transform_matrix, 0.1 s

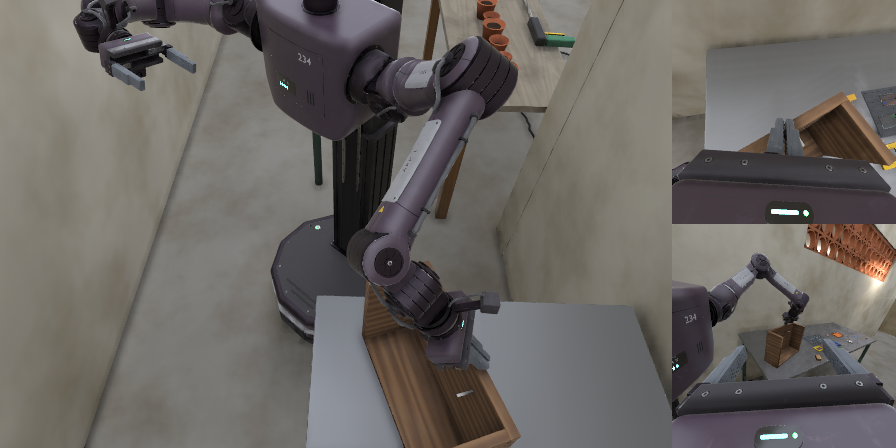R 388 -88 1277, -9 99 -7, 96 11 24, 110. L 360 646 1066, -28 58 -77, 90 44 0, 3. Camera 743 684 1825, -45 -42 -79, -68 73 -1
right matrix: -0.248 0.964 -0.094 0.388 0.046 0.109 0.993 -0.088 0.968 0.242 -0.071 1.277; gripper: 0.110
left matrix: -0.336 0.900 -0.279 0.360 0.692 0.436 0.575 0.646 0.639 0.000 -0.769 1.066; gripper: 0.003

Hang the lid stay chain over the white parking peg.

right matrix: -0.249 0.964 -0.094 0.388 0.045 0.108 0.993 -0.088 0.967 0.243 -0.071 1.277
left matrix: -0.336 0.900 -0.278 0.360 0.692 0.436 0.575 0.646 0.639 0.001 -0.769 1.066; gripper: 0.000
